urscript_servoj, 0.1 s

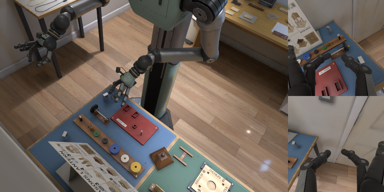R joints -18 35 7 121 -21 -37 120, 559 -340 1072, 86 8 -50, 21 -95 22, 27, tips 0 -23 145, 23 103 129, 0 22 147, -23 103 129. L joints -28 11 -47 118 38 -27 54, 377 10 955, 80 -21 -57, -45 -83 -33, 26, tips 0 23 145, 23 -102 129, 0 -21 147, -23 -102 129. Torso joints 924. Base. Camera 845 508 1847, -51 -33 -79, -64 76 9
servoj([-0.3182, 0.6128, 0.1178, 2.1160, -0.3712, -0.6394, 2.0926]) # right
rq_move(201) # right
set_thumb([0.000, -0.023, 0.145]) # right
set_index([0.023, 0.103, 0.129]) # right
set_middle([0.000, 0.022, 0.147]) # right
set_ring([-0.023, 0.103, 0.129]) # right
servoj([-0.4950, 0.1944, -0.8158, 2.0616, 0.6637, -0.4776, 0.9350]) # left
rq_move(202) # left
set_thumb([0.000, 0.023, 0.145]) # left
set_index([0.023, -0.102, 0.129]) # left
set_middle([0.000, -0.021, 0.147]) # left
set_ring([-0.023, -0.102, 0.129]) # left
set_torso([0.924])
set_base([0.000, 0.000, 0.0000])

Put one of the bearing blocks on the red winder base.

set_thumb([0.000, -0.023, 0.144]) # right
set_middle([0.000, 0.021, 0.147]) # right
servoj([-0.5390, 0.0466, -0.8345, 1.9251, 0.7122, -0.4081, 1.0600]) # left
set_base([0.000, 0.000, 0.0001])
